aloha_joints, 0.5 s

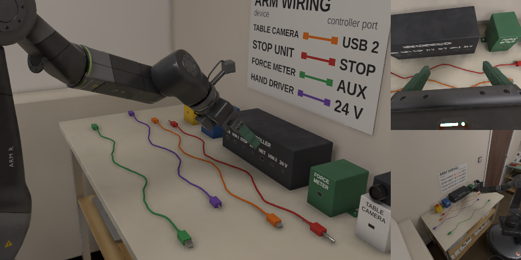R joints 15 17 93 -33 31 47, 568 -258 142, 55 -44 -71, -63 -78 0, 110. Torso joints 216. Base. Camera -271 -520 473, 86 38 -35, 41 -91 0
[0.261, 0.304, 1.629, -0.583, 0.546, 0.819, 1.00, 0.216, 0.000, 0.000, 0.000]

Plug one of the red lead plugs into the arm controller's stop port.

[0.260, 0.298, 1.614, -0.565, 0.565, 0.798, 1.00, 0.185, 0.000, 0.000, 0.000]
